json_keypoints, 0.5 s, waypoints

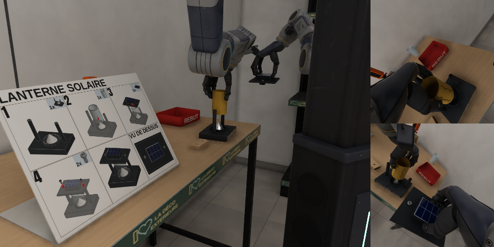R 507 -321 226, 0 0 -100, 74 67 0, 44, tips 15 15 124, 20 74 125, 4 74 125, -12 74 121, -28 70 110. L 505 -110 157, 0 0 -100, -97 -23 0, 51, tips 15 -13 124, 21 -79 125, 4 -78 125, -12 -71 122, -28 -73 109. Base. Camera -450 479 352, 87 -41 -26, -42 -91 0
{"right": {"points": [507.7, -321.6, 346.0, 483.6, -342.8, 226.0, 531.0, -299.9, 226.0], "thumb": [15.2, 15.2, 124.5], "index": [20.4, 74.0, 125.4], "middle": [4.2, 74.3, 125.2], "ring": [-12.2, 74.4, 121.4], "little": [-27.7, 69.6, 109.5]}, "left": {"points": [505.4, -110.4, 277.4, 471.1, -118.7, 157.4, 539.7, -102.1, 157.4], "thumb": [15.0, -12.7, 124.3], "index": [20.9, -78.9, 125.3], "middle": [4.1, -77.7, 125.4], "ring": [-12.3, -70.8, 121.7], "little": [-27.7, -73.0, 109.2]}, "base": [0.0, 0.0, 0.000]}

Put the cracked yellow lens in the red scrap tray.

{"right": {"points": [507.8, -322.5, 346.7, 489.3, -338.7, 226.7, 526.3, -305.9, 226.8], "thumb": [16.6, 48.1, 115.4], "index": [19.9, 55.4, 121.1], "middle": [4.1, 63.0, 121.9], "ring": [-11.8, 69.4, 120.5], "little": [-27.6, 70.0, 109.5]}, "left": {"points": [506.8, -111.5, 337.1, 478.8, -117.5, 217.2, 533.5, -103.8, 217.0], "thumb": [16.0, -33.8, 121.3], "index": [20.3, -65.4, 123.3], "middle": [4.7, -69.3, 123.6], "ring": [-12.3, -70.7, 121.7], "little": [-27.7, -72.9, 109.2]}, "base": [0.1, 0.4, -0.001]}
